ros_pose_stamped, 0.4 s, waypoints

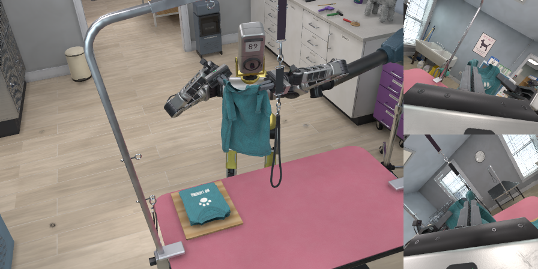R 482 -74 1391, 89 44 14, 45 -79 -42, 4. L 512 74 1386, 70 -70 14, -71 -64 31, 4. Base. Camera 1998 132 2189, -80 -18 -57, -16 98 -8
right_pose: {position: {x: 0.4820, y: -0.0740, z: 1.3912}, orientation: {x: -0.656, y: -0.007, z: -0.680, w: 0.327}}
right_gripper: {position: 0.0036}
left_pose: {position: {x: 0.5123, y: 0.0745, z: 1.3857}, orientation: {x: 0.637, y: -0.153, z: 0.643, w: 0.397}}
left_gripper: {position: 0.0040}
base: {forward: 0.0000, left: 0.0000, turn_left: 0.000}

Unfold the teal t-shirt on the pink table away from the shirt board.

right_pose: {position: {x: 0.4814, y: -0.0766, z: 1.3911}, orientation: {x: -0.656, y: -0.008, z: -0.680, w: 0.328}}
right_gripper: {position: 0.0000}
left_pose: {position: {x: 0.5130, y: 0.0725, z: 1.3858}, orientation: {x: 0.637, y: -0.153, z: 0.643, w: 0.396}}
left_gripper: {position: 0.0053}
base: {forward: 0.0000, left: 0.0000, turn_left: 0.052}
